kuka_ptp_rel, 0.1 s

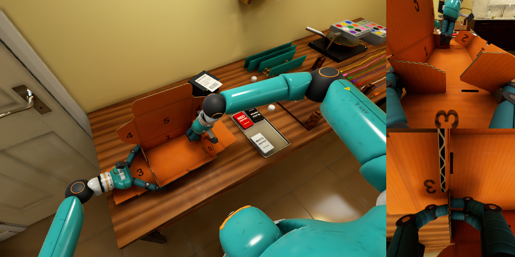R joints 84 51 -79 101 72 -70 -19, 514 -117 29, 27 7 -96, -1 100 7, 0, tips 0 -9 128, 12 6 130, -12 5 130. L joints 45 47 -40 78 131 -62 1, 489 92 39, -1 -95 -31, -100 3 -6, 126, tips 0 94 132, 12 -93 135, -12 -88 137. Torso joints 480. Base. Camera 188 101 631, 49 -30 -82, -54 -84 -1

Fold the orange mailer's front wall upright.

R: GRIP(0.5)
L: PTP_REL {A1 0.06, A2 -0.14, A3 -0.01, A4 -0.31, A5 0.02, A6 -0.14, A7 -0.07}
L: SET_thumb({thumb_x 0.0, thumb_y -1.1, thumb_z 0.9})
L: SET_index({index_x 0.0, index_y 1.3, index_z 0.6})
